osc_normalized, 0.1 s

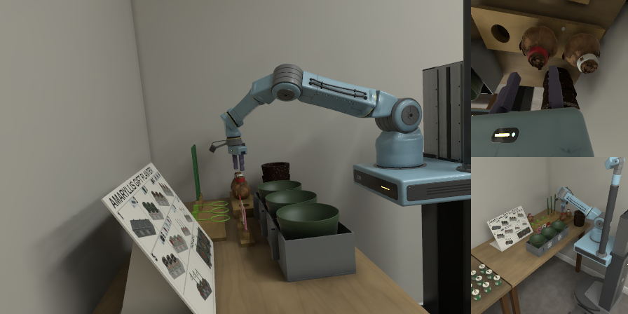R 620 -231 168, 0 1 -100, 36 -93 0, 49. Base. Camera 684 1058 369, -5 -99 -12, -99 6 -9

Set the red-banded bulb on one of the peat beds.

[0.000, 0.000, 0.000, 0.000, 0.000, 0.000, -0.37, 0.000, 0.000, 0.000]
